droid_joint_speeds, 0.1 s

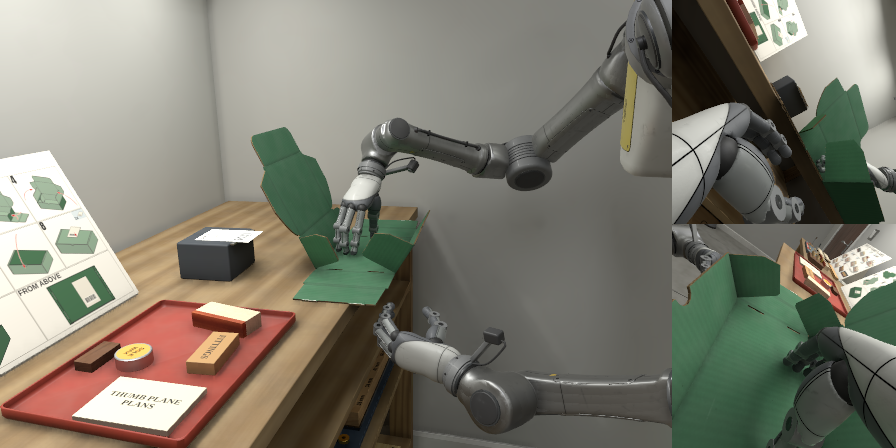R joints 36 29 -29 94 71 -80 -44, 621 -116 866, 2 3 -100, 7 100 3, 104, tips 9 -10 133, 24 112 135, 6 113 135, -11 113 131. L joints -22 8 -25 91 -12 31 106, 437 98 817, 44 -88 19, -90 -44 -1, 48, tips 13 -19 134, 25 -83 135, 7 -83 136, -12 -84 132. Torso joints 778. Base. Camera 126 950 1226, 45 -85 -26, -89 -46 -4

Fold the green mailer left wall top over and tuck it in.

[-0.01, -0.01, 0.00, -0.02, 0.00, 0.02, -0.02, 0.11, 0.000, 0.000, 0.000, 0.000, 0.000, 0.000, 0.000, 0.000, 0.000, 0.000, 0.000, 0.000, 0.12, -0.27, 0.21, -0.22, -0.08, 0.09, 0.05, 0.54, 0.000, 0.000, 0.000, 0.000, 0.000, 0.000, 0.000, 0.000, 0.000, 0.000, 0.000, 0.000, 0.012, 0.000, 0.000, 0.00]
